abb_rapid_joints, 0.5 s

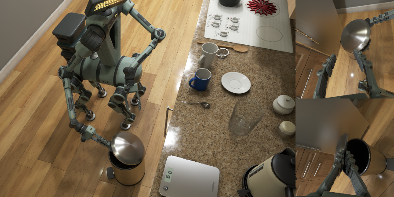R joints -40 5 54 90 -76 49 -19, 234 -559 491, 87 -9 -48, -49 -27 -83, 5. L joints 60 -7 -108 97 -157 57 53, 337 -312 591, 29 -59 -75, -93 -35 -9, 60. Torso joints 250. Camera 680 -1147 1881, -17 58 -80, 96 28 0
T_ROB_R: MoveAbsJ [-40.0,4.9,54.0,90.1,-76.2,48.6,-19.0], vmax, fine, tool0;
T_ROB_R: g_MoveTo 5.0;
T_ROB_L: MoveAbsJ [59.8,-7.3,-107.5,97.5,-157.4,57.5,53.2], vmax, fine, tool0;
T_ROB_L: g_MoveTo 59.9;
Set_torso [249.9];

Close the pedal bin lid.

T_ROB_R: MoveAbsJ [-28.5,9.5,58.6,59.1,-65.0,62.8,-41.7], vmax, fine, tool0;
T_ROB_R: g_MoveTo 0.1;
T_ROB_L: MoveAbsJ [59.9,-7.3,-107.5,97.5,-157.4,57.5,53.2], vmax, fine, tool0;
